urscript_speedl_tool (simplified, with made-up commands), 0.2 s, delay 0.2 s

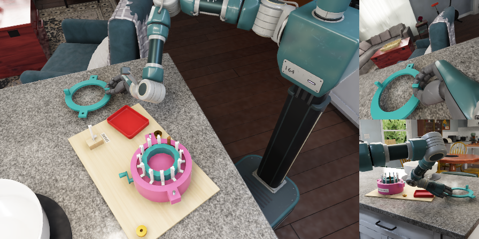R -269 672 741, -85 53 0, -1 -2 100, 4, tips 15 39 123, 24 58 125, 6 57 124, -10 40 62, -20 38 55. Base. Camera 721, 0 75 66, 100 1 0

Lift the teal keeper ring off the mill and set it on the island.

speedl(in_tool([-0.034, 0.002, 0.022, 0.00, 0.00, 0.00]), a=5)
rq_move(255)
set_thumb([0.000, 0.000, 0.000])
set_index([0.000, 0.000, 0.000])
set_middle([0.000, 0.000, 0.000])
set_ring([0.000, 0.000, 0.000])
set_little([0.000, 0.000, 0.000])
set_base([0.000, 0.000, 0.00])
